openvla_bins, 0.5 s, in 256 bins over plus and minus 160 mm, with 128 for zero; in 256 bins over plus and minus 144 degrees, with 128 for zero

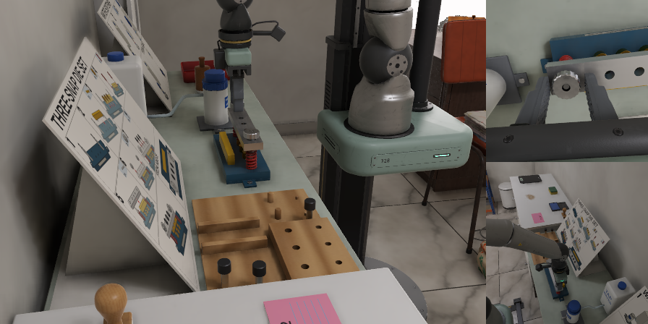R -13 -127 1073, 1 90 44, 14 43 -89, 37. Camera 421, -1 -90 -43

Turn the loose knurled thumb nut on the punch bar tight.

128 128 128 128 126 127 7
